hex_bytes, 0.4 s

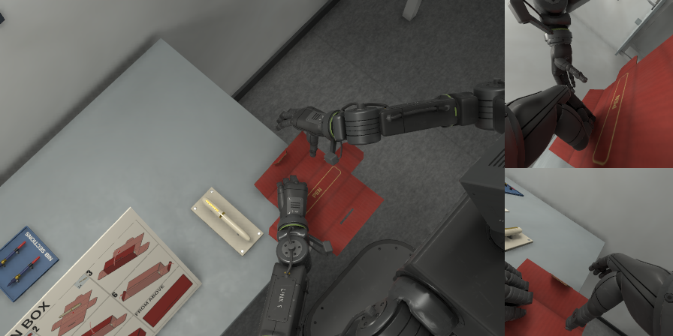R 78 1396 539, -24 97 -11, -78 -12 62, 81, tips 13 -9 104, 17 87 104, 3 87 105, -10 87 102, -23 83 88. L 75 1459 448, -9 82 56, -12 55 -83, 0, tips 18 -37 67, 14 -43 105, 5 -37 62, -9 -34 56, -19 -33 50. Base. Camera 1467, -1 95 32, 100 1 0

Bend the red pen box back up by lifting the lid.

81D80680A8008008007157FC8D98087FF71380380172F8057FF73C8027FE74081478C8CC67E9019687D8FFF800800800800800800800800800800800800800800800800800800
